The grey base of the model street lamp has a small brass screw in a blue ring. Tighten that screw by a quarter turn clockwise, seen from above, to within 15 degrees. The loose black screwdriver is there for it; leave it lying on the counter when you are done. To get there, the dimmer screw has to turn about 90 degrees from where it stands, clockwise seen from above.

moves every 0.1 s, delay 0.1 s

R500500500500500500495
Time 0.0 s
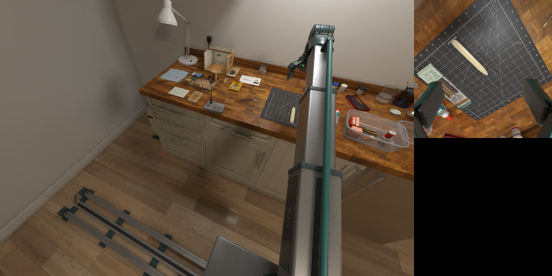C549 R609612438502600507453495588096e600563412

R494504504500502497500
R486510511499506492491
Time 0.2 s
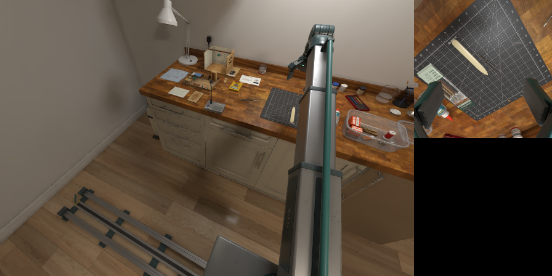C549 R609612438502600507453495588096e600563412

R474518520499510487500
R466524528499512484495
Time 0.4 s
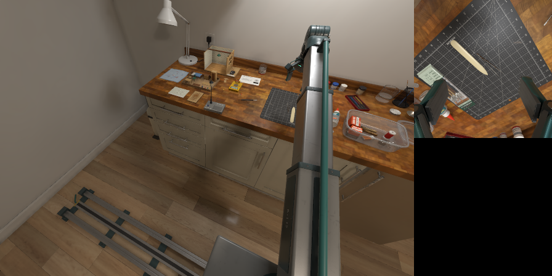C549 R611614440507600506457497590087e602565413

R460528532500512483500
R458530533501512482495
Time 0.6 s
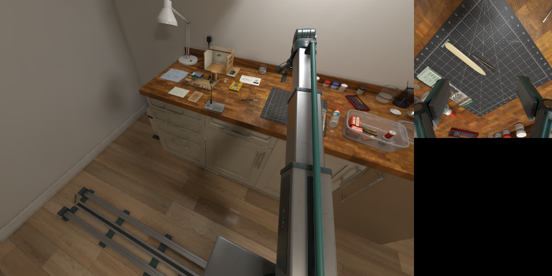C549 R601618444516599505462501593082e589567417

R457530533501512482500
R457530533502512482496
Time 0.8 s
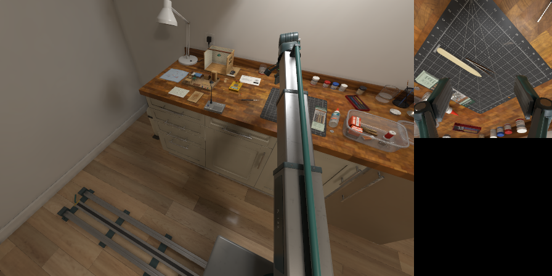C549 R595623450526597504469505595078e579572422

R457531533502512483500
R457531533503512483496
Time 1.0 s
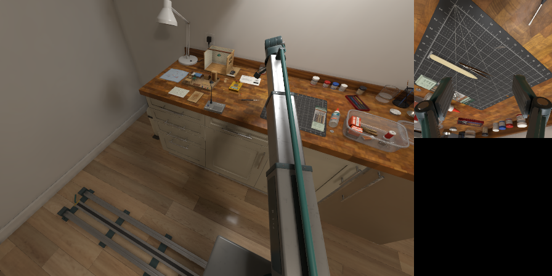C549 R588627455535594502476507597074e568578428

R457532532503511483500
R457533532504511482500
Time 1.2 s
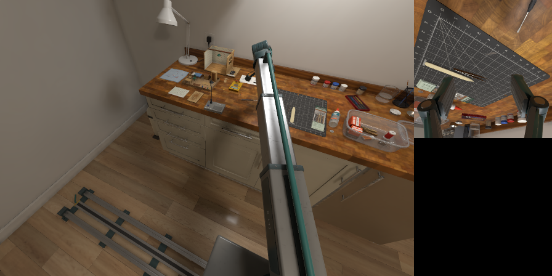C549 R580634461546589501485507599070e552587436

R458535530504511482500
R460536528505510482500
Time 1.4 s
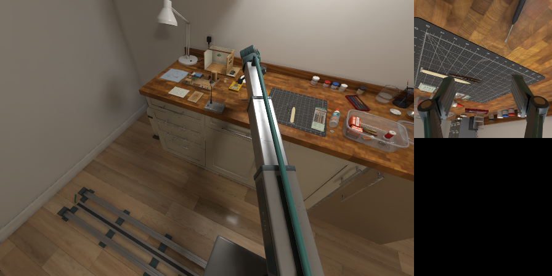C549 R573639466554584499491506599070e542595442

R464533523505510482500
R471527518505509483500
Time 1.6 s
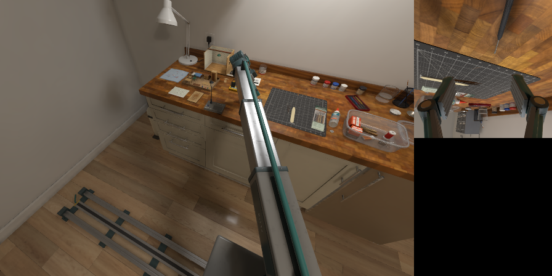C549 R567645470562578498497504600070e533602446

R480519513505508486500
R488511508503505491500
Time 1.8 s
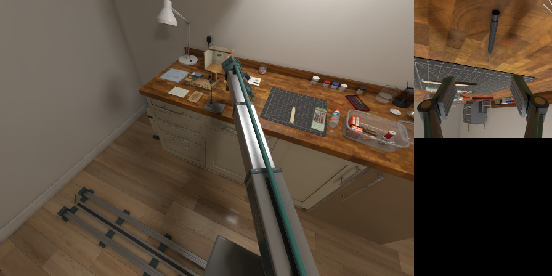C549 R563648473569572497502502600070e526609450

hold
hold
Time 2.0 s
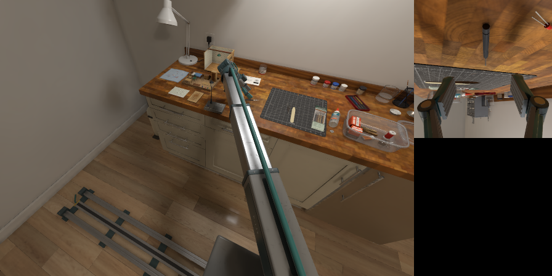C549 R562649474571570497504500600070e524610450

hold
hold
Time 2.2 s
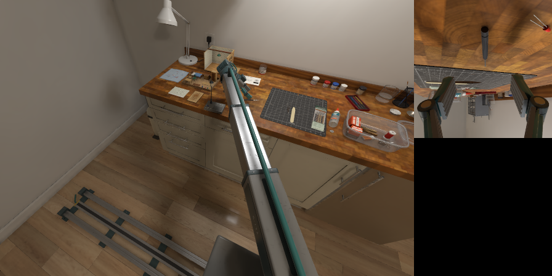C549 R562650474572570496505500600070e523611451

R505504500500500500460
R509509501500500500460
R513513502500500500460
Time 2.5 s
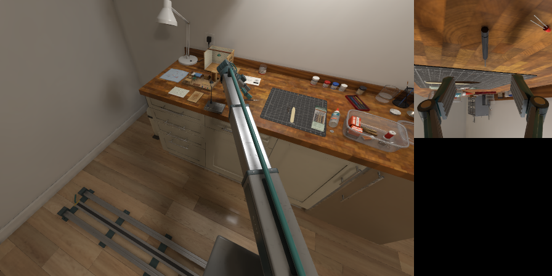C549 R562650474572570496505500600070e523611451

R513515502500500500460
R511516502500500500468
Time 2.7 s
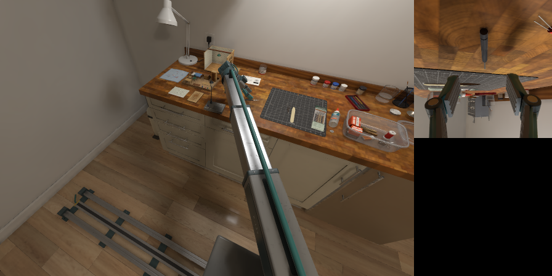C549 R565653474572570496505500600047e526614451

R508517501
R505516501
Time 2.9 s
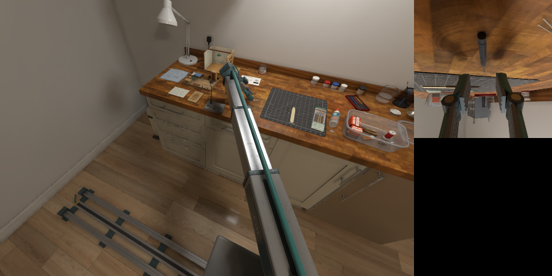C549 R566655474572570496505500600028e527616452

R503514500
hold
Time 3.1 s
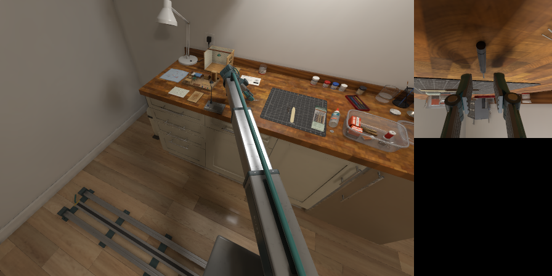C549 R567657475572570496505500600028e528618452

hold
hold
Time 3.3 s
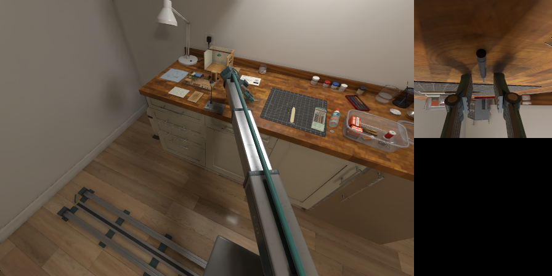C549 R567659474572570496505500600028e528620452

R500501500500500500472
hold
